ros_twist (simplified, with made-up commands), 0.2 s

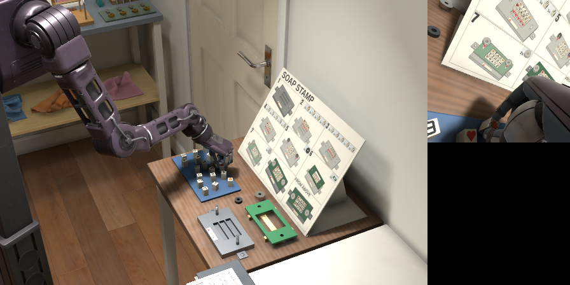R 462 -312 34, 1 -2 -100, 59 -81 2, 3, tips 13 27 104, 14 48 105, 5 37 60, -8 33 53, -18 33 48. Base. Camera -658 -1270 1140, 61 54 -57, 65 -76 -3

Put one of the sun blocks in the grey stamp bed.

twist: {linear: {x: -0.013, y: -0.011, z: 0.110}, angular: {x: 0.00, y: 0.00, z: 0.04}}
gripper: {position: 0.000}
thumb: {thumb_x: 0.000, thumb_y: 0.000, thumb_z: 0.000}
index: {index_x: 0.000, index_y: 0.000, index_z: 0.000}
middle: {middle_x: 0.000, middle_y: 0.000, middle_z: 0.000}
ring: {ring_x: 0.000, ring_y: 0.000, ring_z: 0.000}
little: {little_x: 0.000, little_y: 0.000, little_z: 0.000}
cmd_vel: {linear: {x: 0.000, y: 0.000}, angular: {z: 0.00}}
